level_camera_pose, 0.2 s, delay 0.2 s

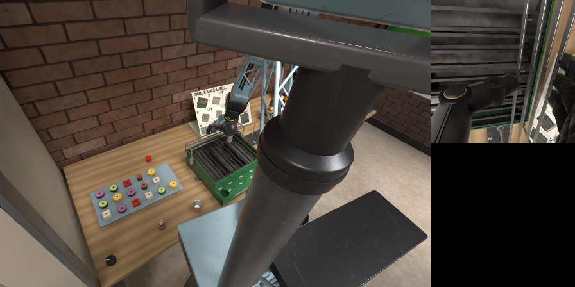R 100 783 872, -13 98 16, -58 -21 79, 49, tips 0 8 162, 30 80 178, 0 80 178, -30 81 178. Base. Camera 947, 6 68 73, 100 -9 0
R525696468487598516442479579049t500500500i500500500m500500500r500500500 B500500500

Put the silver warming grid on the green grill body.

R525696468487598516442479579068t500481511i500500501m500500501r500502500
